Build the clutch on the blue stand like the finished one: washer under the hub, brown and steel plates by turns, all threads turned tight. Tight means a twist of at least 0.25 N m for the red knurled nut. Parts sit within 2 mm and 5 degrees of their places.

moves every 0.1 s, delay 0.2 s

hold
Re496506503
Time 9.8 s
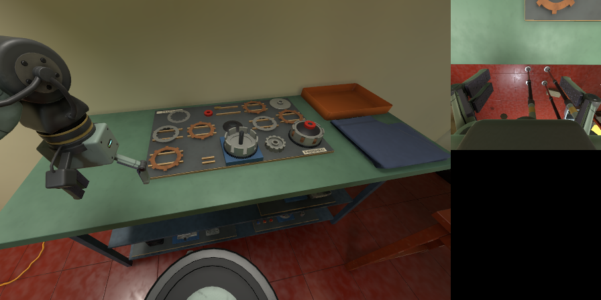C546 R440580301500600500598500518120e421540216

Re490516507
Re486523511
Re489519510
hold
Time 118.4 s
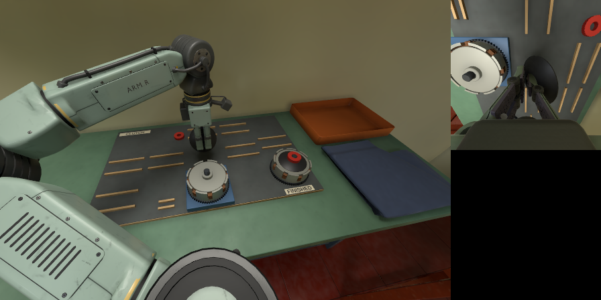C546 R484587346500600500482500598005e422542281

R462501492
R453510491
R451517490e483517467
R452522490
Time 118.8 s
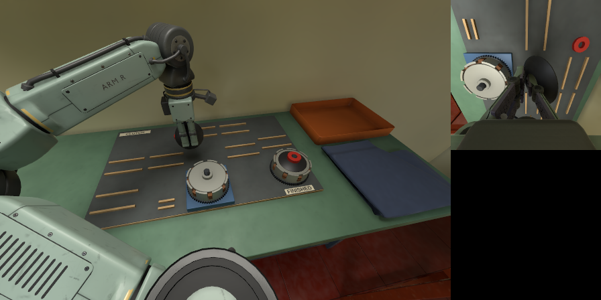C546 R472584343501600500482500598005e419542275

R461524491
R473525494
R486523497
R495519499
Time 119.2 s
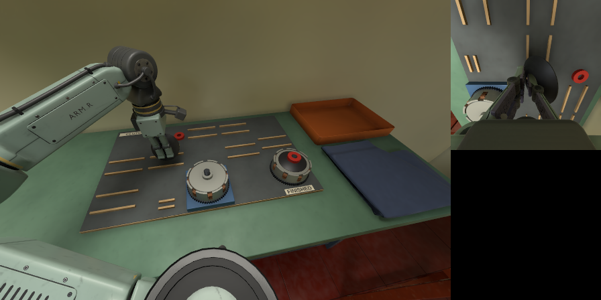C546 R453594339501600500482500598005e412551262

R499513500
hold
hold
hold
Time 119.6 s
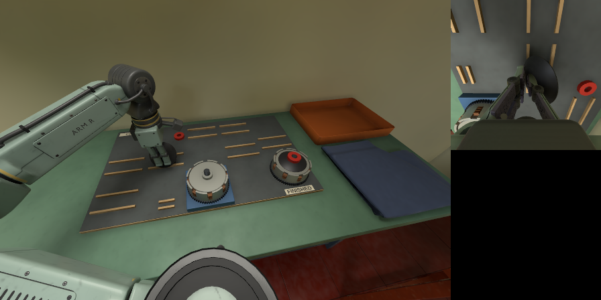C546 R451601339500600500482500598005e410556260

hold
R500503500
R500505500500500500512
R500505500
R500503501500500500524
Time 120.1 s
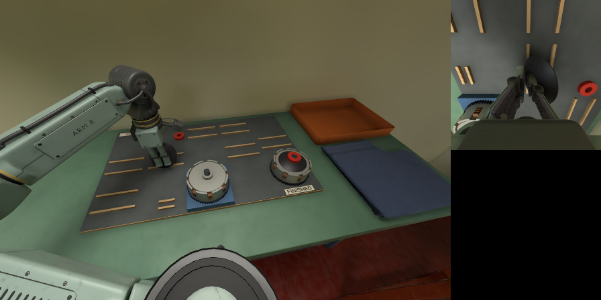C546 R451602339500600500482500598005e410556260

R500502502
R500503503500500500523
R499504504
R499503505e501498503
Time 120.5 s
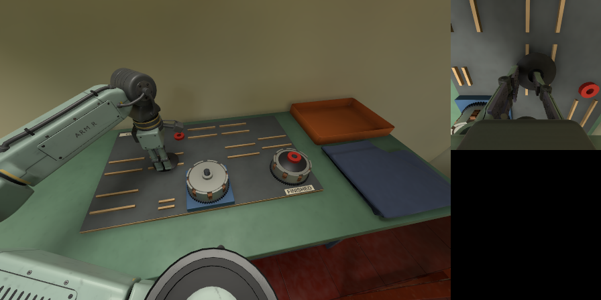C546 R451603339500600500482500598031e410557260

R499503505
R499502503
R500499502
R500495501500500500540
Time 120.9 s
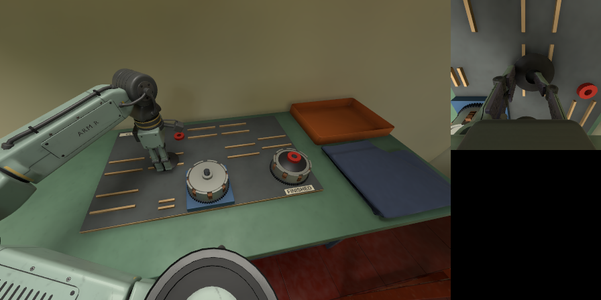C546 R451604341500600500482500598040e410556261

R499493504500500500540
R499494508500500500540
R499498509500500500540
R499500507500500500537
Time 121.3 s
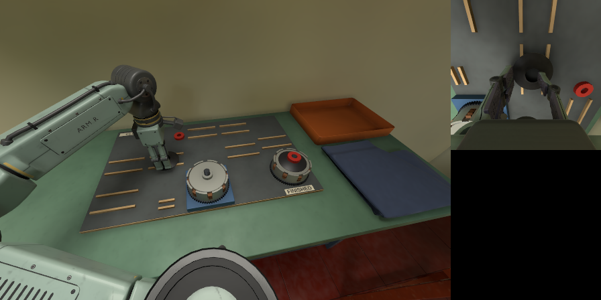C546 R450602342500600500482500598052e411556262

R498500504
R499500502
hold
hold
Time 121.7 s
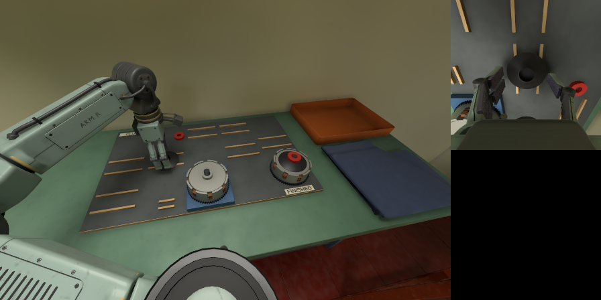C546 R450601345500600500482500598087e411556265

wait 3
R500504500
R500508500
R500512501
R500513501
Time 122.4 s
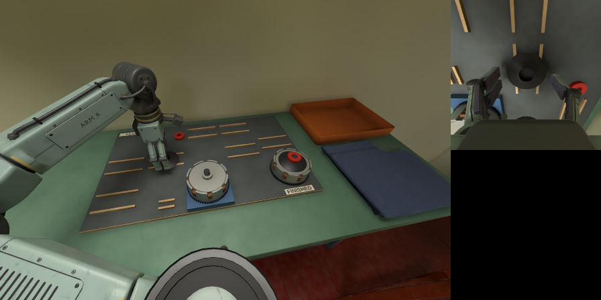C546 R450602345500600500482500598093e411556265

R500511501
R500507500
hold
hold
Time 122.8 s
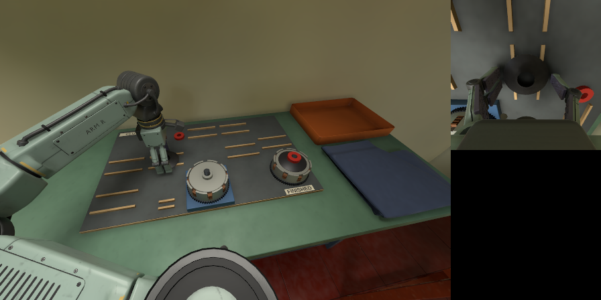C546 R450607345500600500482500598093e411559265

R500500500500500500485
hold
hold
hold
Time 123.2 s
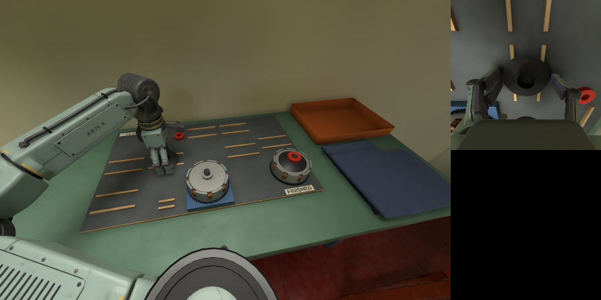C546 R450608345500600500482500598093e411559265

hold
hold
R500499500500500500493
R500495500500500500504
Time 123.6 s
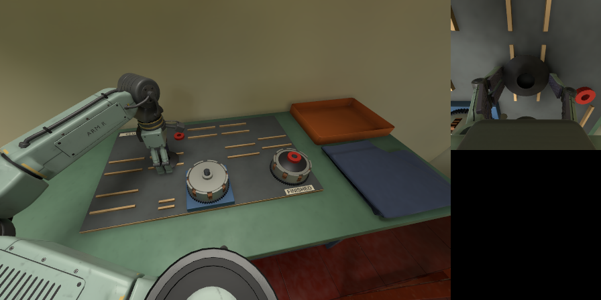C546 R450608345500600500482500598084e411559265

R501488499e502491499
R505479497500501500500e503486499
R511472493500502500500
R521470486500504500500
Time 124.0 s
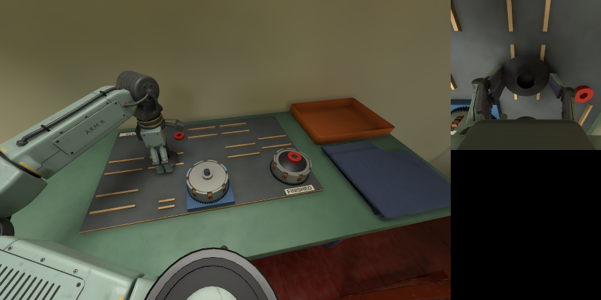C546 R450605345500600500482500598084e411558265

R529471480500506500500
R534473477500507500500
R536475475499507500500
R538480474499506500500e506483501
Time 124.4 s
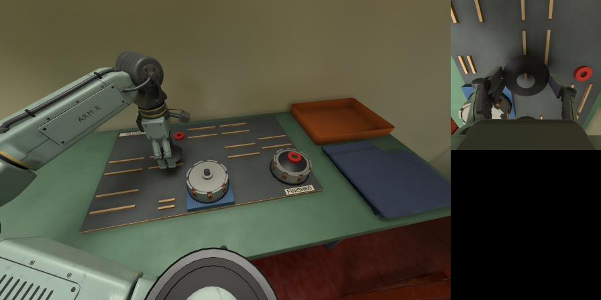C546 R458593340500600501487499599084e412551264

R540484473499507499500e506485502
R540490473500507499500e506488504
R539497474500506499500
R531505480499504499500
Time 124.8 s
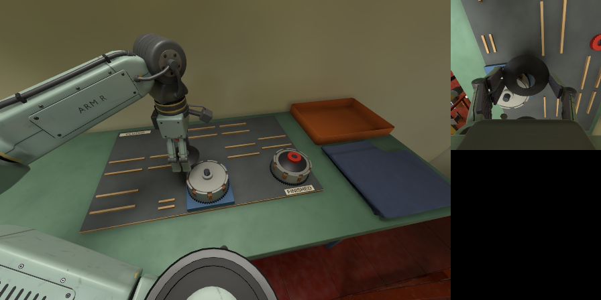C546 R474585329499600500497500600084e415545264

R522511486499503499500
R512514492
R504513497
R501508499
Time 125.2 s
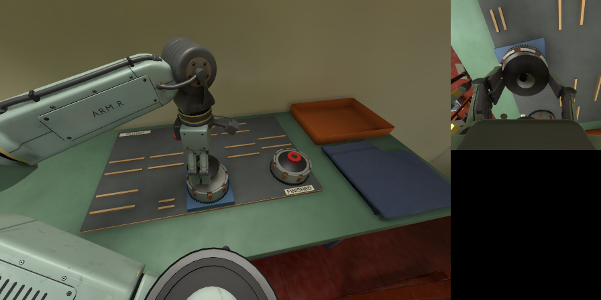C546 R487586320500600500504500600084e416542267

hold
hold
hold
R500504501
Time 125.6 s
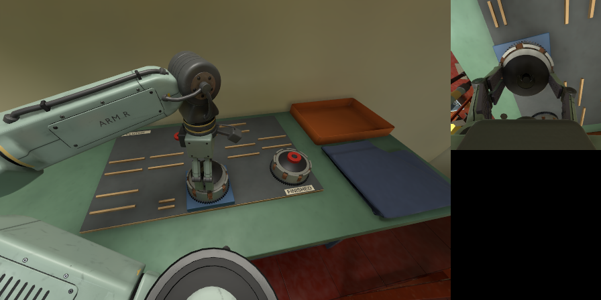C546 R488589319500600500504500600084e416544267

R500508501
R500508501
R500505500500500500510
R500502500500500500508
hold
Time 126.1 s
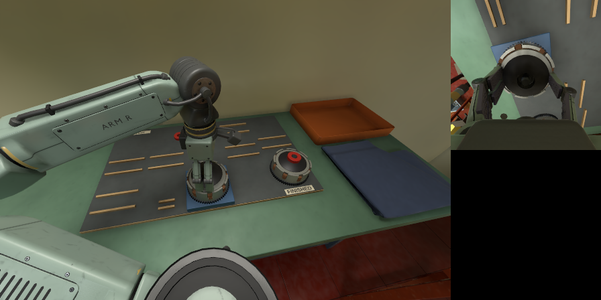C546 R488592320500600500504500600084e416545267

R500500500
hold
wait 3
R500495500
R500488500500500500460
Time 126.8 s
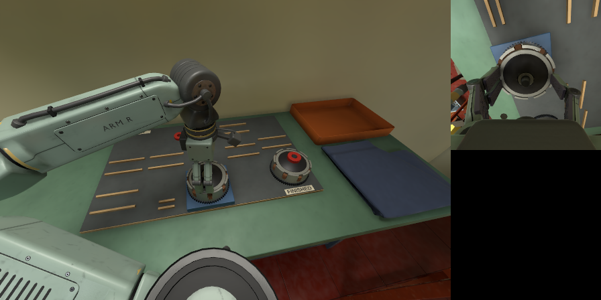C546 R488592320500600500504500600092e415545267

R498480503500500500460
R496476508500500500460
R490481518500500500460
R484490527
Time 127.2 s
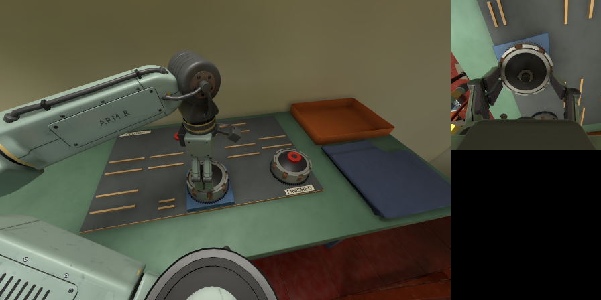C546 R488588320500600500504500600089e416543267

R479498537500499500500
R476504542e504503515
R475508544500499501500
R475511545501499501500
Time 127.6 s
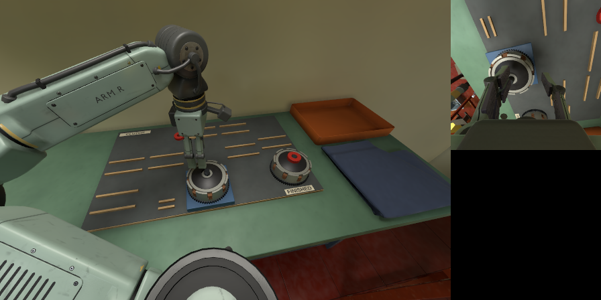C546 R482582331501600500504500600056e417543271

R474513546
R474514545501499500500
R474514545e506507520
R475514544501499501500
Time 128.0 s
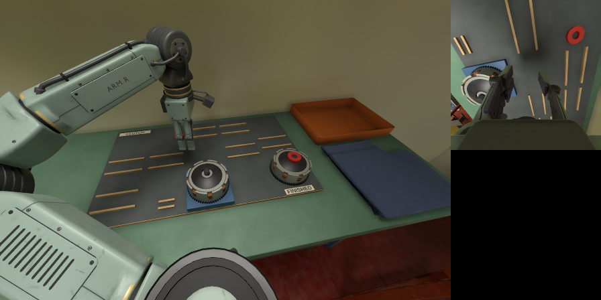C546 R471586350500600499502501600049e419546279

R476513543501498501500
R478513540
R482516532
R488518521
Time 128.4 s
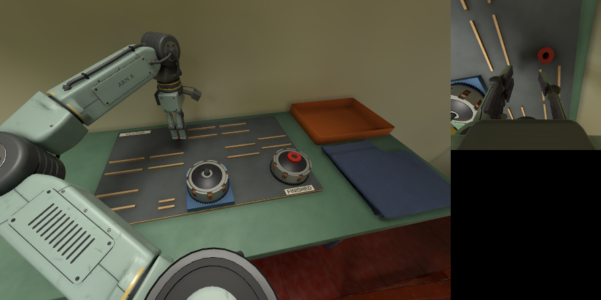C546 R461592368501600499501501600049e422550289

R494517511
R498514504e499504500
R500509501
hold
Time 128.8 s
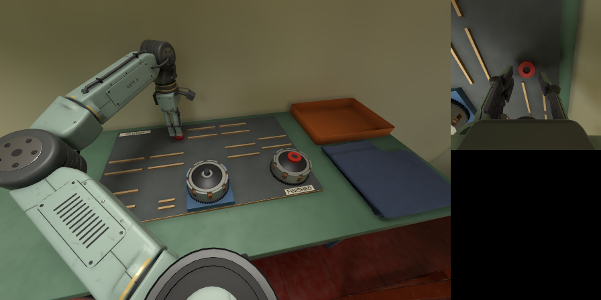C546 R455599378501600499500501600049e424555295

hold
hold
R500503500
R500507500
R500510500
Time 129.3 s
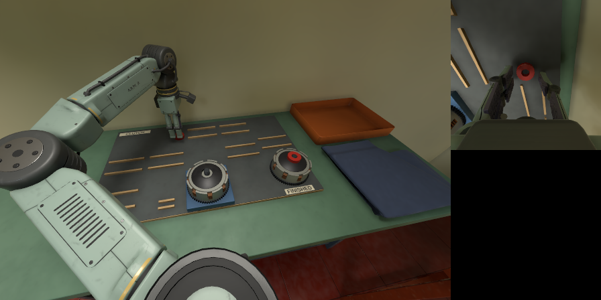C546 R455601378500600500500500600049e424555295

R500511500
R500509500
R500507500
hold
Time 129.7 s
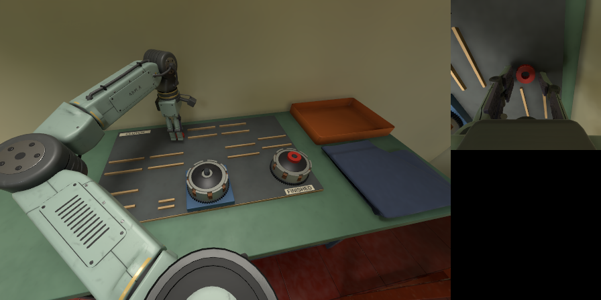C546 R455604378500600500500500600049e423556295

hold
R500500500500500500481
hold
hold
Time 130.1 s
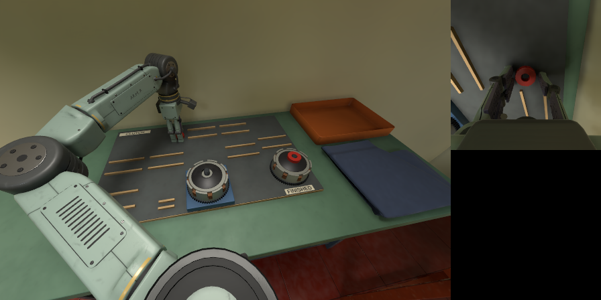C546 R455606378500600500500500600049e423558294

hold
hold
hold
hold
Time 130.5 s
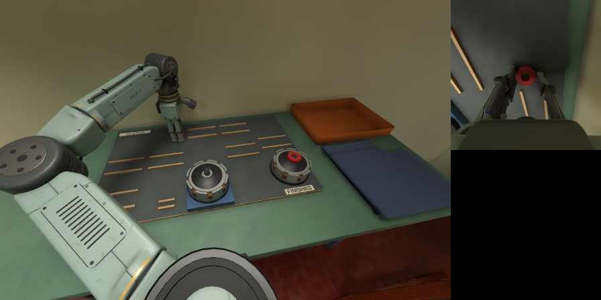C546 R455606378500600500500500600038e423558294

hold
R500499500
R500494500500500500490
R501488499
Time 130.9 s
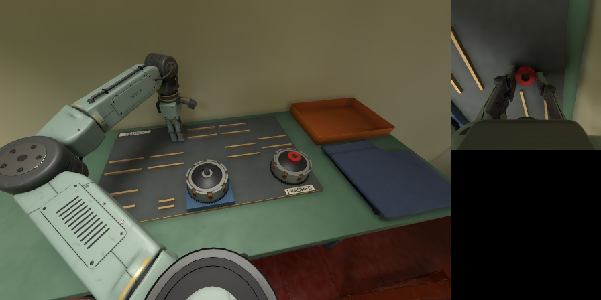C546 R455606378500600500500500600038e423558294

R504480495
R507476488500499500500e499485491
R514477475e495484484
R520481464500499500500e492487479
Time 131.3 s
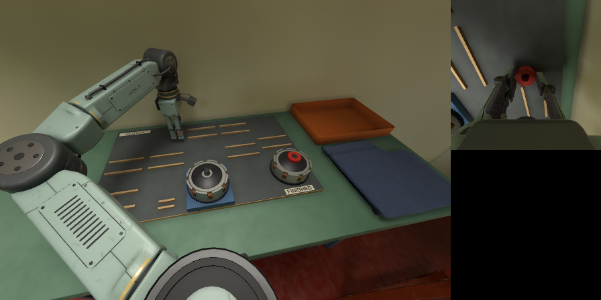C546 R456602377500600500500500600037e423556294

R524484457e491489476
R525484455499499500500e492489476
R526484454499498499500e494488477
R526484454499498499500e495488478
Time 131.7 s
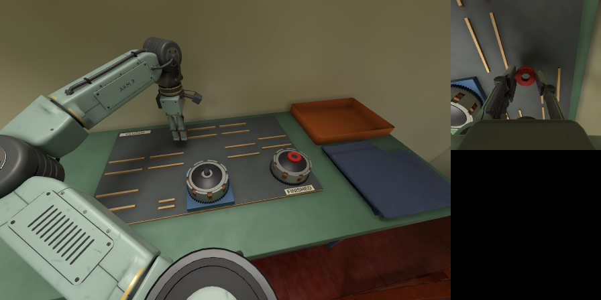C546 R463593364500600501499499600037e421550286

R526484455e497488479
R526484454499499500500
R526485454499498500500
R526487454
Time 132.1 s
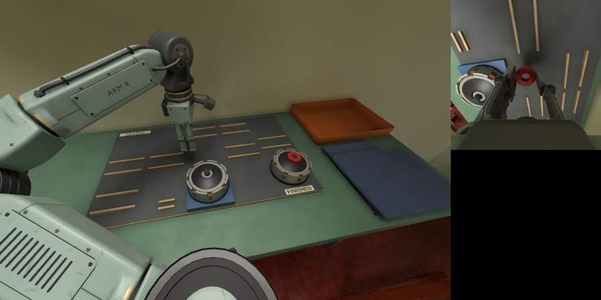C546 R474587345500600501497499600037e418544276

R524492458499499499500
R519497466499499499500
R513503479
R507507489
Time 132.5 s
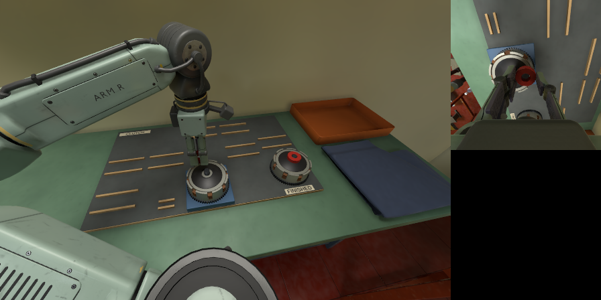C546 R484581326499600501495499600037e418540268

hold
R500502499
R500500500
hold
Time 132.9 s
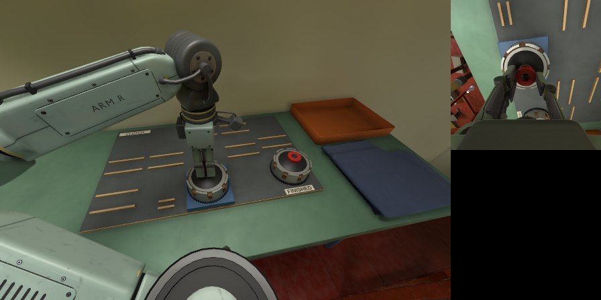C546 R488583320500600500494500600037e417540266

hold
R500501500
R500503500
R500505500
R500506500
R500506500
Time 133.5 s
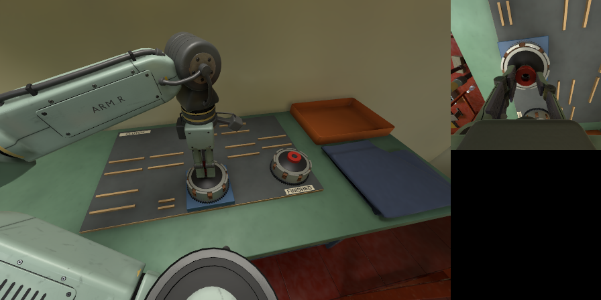C546 R488583320500600500494500600037e417540266

R500505500
R500504501
hold
hold
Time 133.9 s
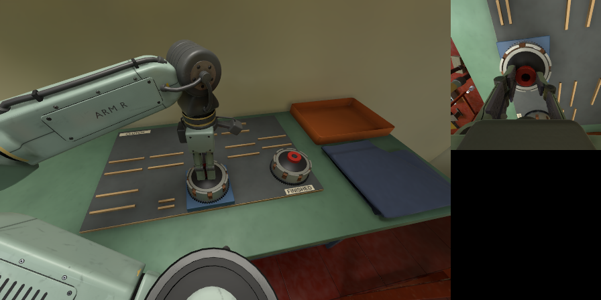C546 R488586320500600500494500600037e417541267

R499501500500510500500
R499501500500529500500
R499501500500543500500
R499501501500548500500
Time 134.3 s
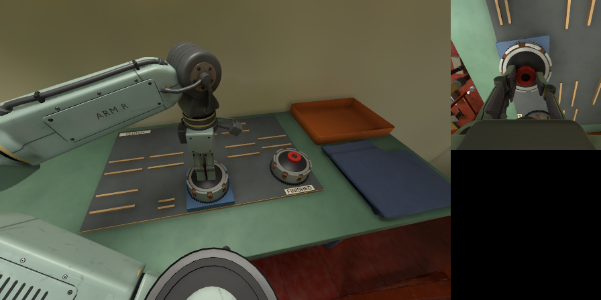C546 R488586320500600500499500600037e416542267

R499501501500548500500
R499502501500548500500
R499501501500548500500
R499501501500548500500
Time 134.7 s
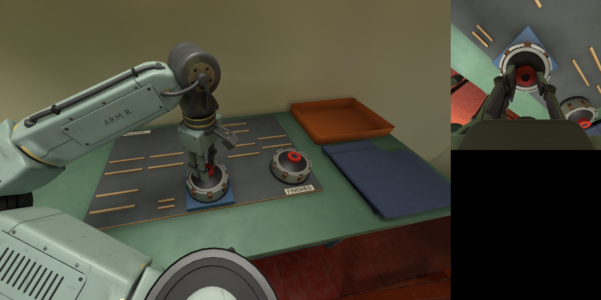C546 R488586320500600500559500581037e415554276

R499502501500548500500
R499501501501548500500
R499501501501548500500
R500501501500548500500
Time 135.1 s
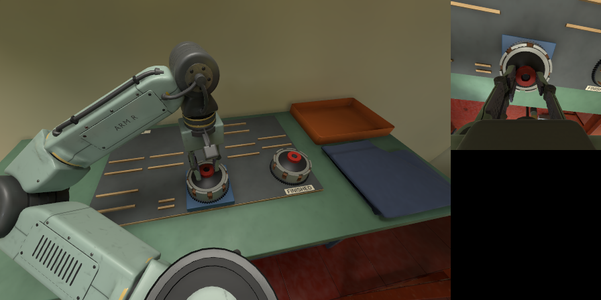C546 R488586320500600500597500524037e416566284

R500501501500549500500
R500502501501548500500
R500502501501548500500
R500501501500548500500
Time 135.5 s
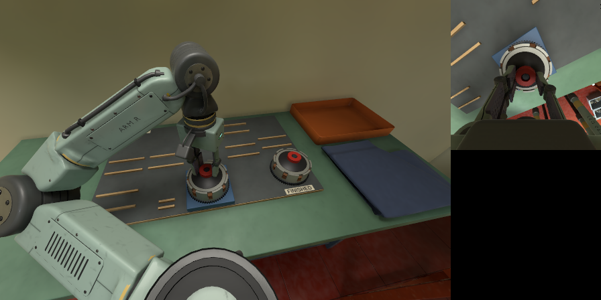C546 R488586320500600500590500457037e416569286

R500501501500548500500
R500501501500549500500
R500502501500548500500
R500502501500548500500
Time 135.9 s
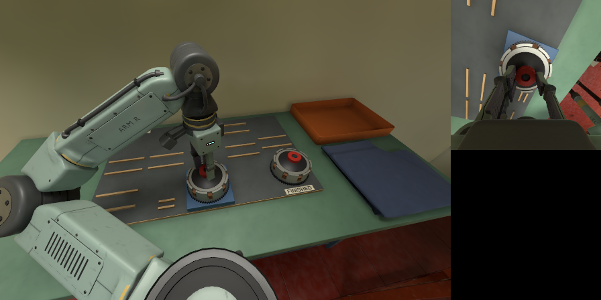C546 R488586320500600500542500409037e416569286

R500501501500549500500
R501501501500549500500
R501501501500549500500
R501502501500548500500
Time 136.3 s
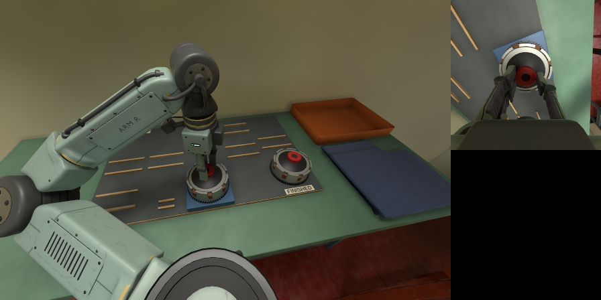C546 R488586320500600500475500403037e416569286

R500502501500548500500
R500501500500549500500
R500501500500548500500
R500501500500548500500
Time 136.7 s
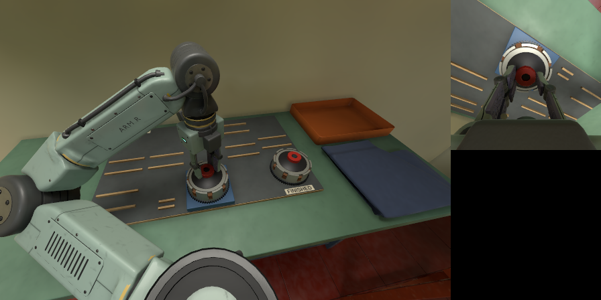C546 R488587320500600500419500442037e416569286

R500501500500548500500
R500502500500548500500
R500502500500548500500
R500502500500548500500
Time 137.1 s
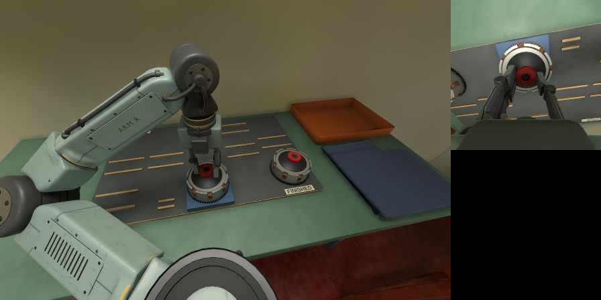C546 R488587320500600500400500508037e416569286

R500502500500541500500
R500502500500523500500
hold
hold
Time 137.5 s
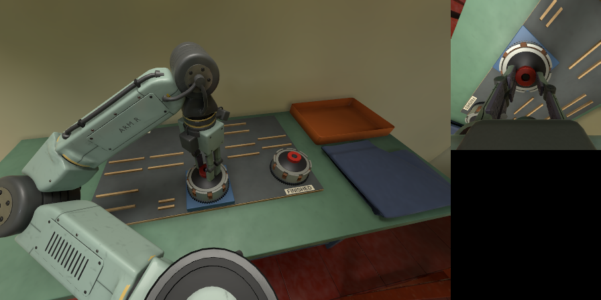C546 R488587320500600500426500567037e416569286

R500500500500500500510
R499499500500496500500e497487490
R499499499500479500500e494453466
R500499499500459500500e496431450
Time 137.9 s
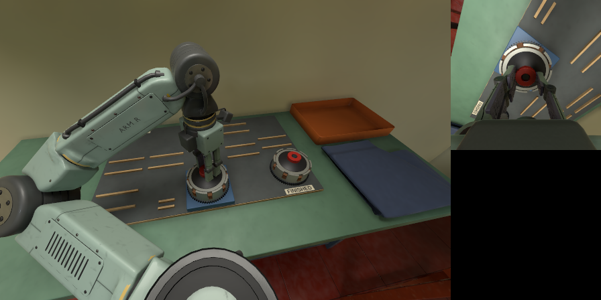C546 R488587320500600500430500572039e416569286

R500500499500449500500e503441458
R500500500500447499500e506459469
R500500501500446499500
R500499500500447500500e504484488
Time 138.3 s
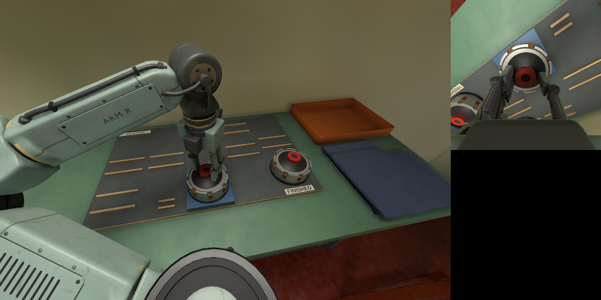C546 R488586320499600500405499531048e415547271

R500500500500446500500e501497497
R500500500500446500500e500499498
R500500500500447500500e499501500
R500500500500448500500e499502501
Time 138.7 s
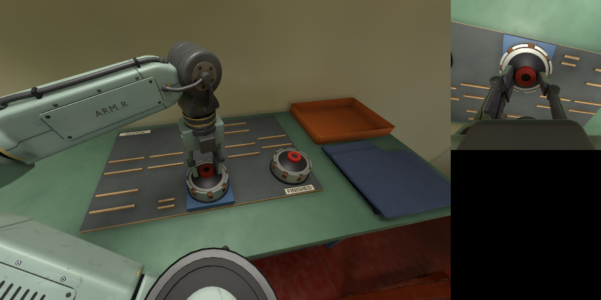C546 R488586320500600499411500455048e417539265

R500500500500448500500e499500499
R500500500500447500500e500498498
R500500500500447500500e500500500
R500500500500447500500e500501501
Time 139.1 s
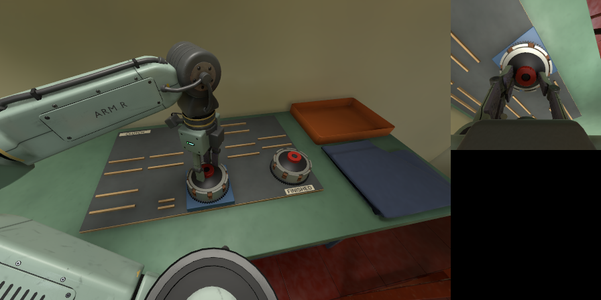C546 R488586320500600500468500405048e417539265

R500500500500447500500e499505504
R500500500500447500500e499503502
R500501500500448500500e500500500
R500500500500447500500e501500501
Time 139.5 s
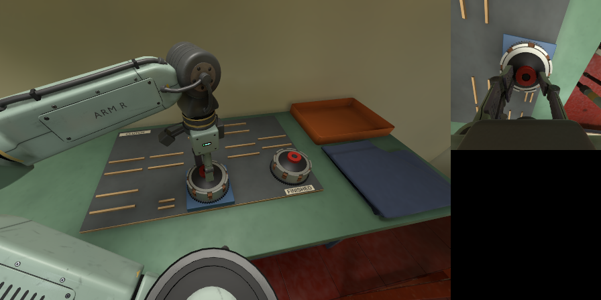C546 R488586320500600500544500410048e417540265

R500500500500446500500e500502501
R500500500500447500500e501499500
R500500500500447500500e501498499
R500500500500447500500e500500501
